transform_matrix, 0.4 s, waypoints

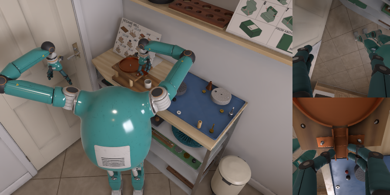R 452 -141 143, 2 -1 -100, 76 -65 2, 26, tips 0 -22 145, 12 21 146, -12 21 146. L 251 378 239, 0 -1 -100, -35 -94 1, 126, tips 0 75 145, 12 -74 147, -12 -74 147. Base. Camera -797 -186 1198, 69 2 -73, 2 -100 0
right matrix: 0.649 0.760 0.021 0.452 0.760 -0.649 -0.006 -0.141 0.009 0.020 -1.000 0.143; gripper: 0.026; thumb: 0.000 -0.022 0.145; index: 0.012 0.021 0.146; middle: -0.012 0.021 0.146
left matrix: 0.937 -0.349 0.000 0.251 -0.349 -0.937 -0.007 0.378 0.003 0.006 -1.000 0.239; gripper: 0.126; thumb: 0.000 0.075 0.145; index: 0.012 -0.074 0.147; middle: -0.012 -0.074 0.147
base: 0.000 0.000 0.000

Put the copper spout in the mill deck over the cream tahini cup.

right matrix: 0.650 0.760 0.022 0.452 0.760 -0.650 -0.006 -0.141 0.010 0.020 -1.000 0.146; gripper: 0.031; thumb: 0.000 -0.024 0.145; index: 0.012 0.025 0.146; middle: -0.012 0.025 0.146
